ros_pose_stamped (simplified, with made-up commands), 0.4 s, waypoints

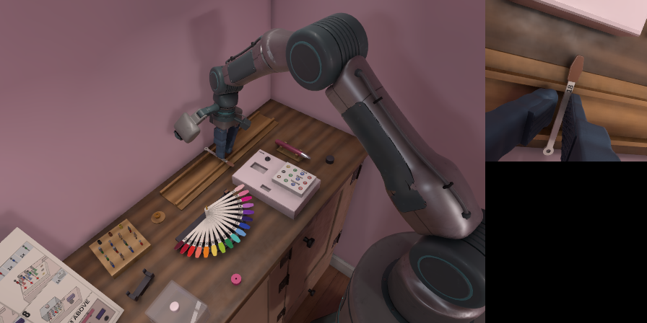R 679 -54 41, 0 22 -97, -2 97 22, 11. Camera 112 413 768, 49 -48 -73, -74 -67 -6
pose: {position: {x: 0.6794, y: -0.0539, z: 0.0413}, orientation: {x: -0.008, y: 0.994, z: 0.112, w: 0.003}}
gripper: {position: 0.0112}

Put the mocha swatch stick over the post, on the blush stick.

pose: {position: {x: 0.7023, y: -0.0545, z: 0.0484}, orientation: {x: -0.017, y: 0.994, z: 0.112, w: 0.001}}
